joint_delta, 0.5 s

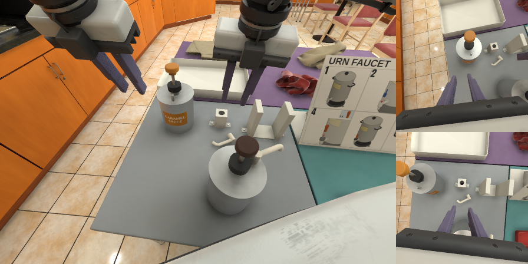R joints 115 49 -90 116 -78 98 96, 419 -204 232, 20 -4 -98, -47 -88 -6, 37. L joints 101 22 -70 98 -93 99 49, 484 30 270, 31 -15 -94, -45 -89 0, 34. Torso joints 311. Base. Head -17 50. Camera 143 -22 475, 61 -19 -77, -30 -96 0

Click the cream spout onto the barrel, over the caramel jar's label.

R452494449483469457686500 L509513489516517499519500 B500500500 E501500
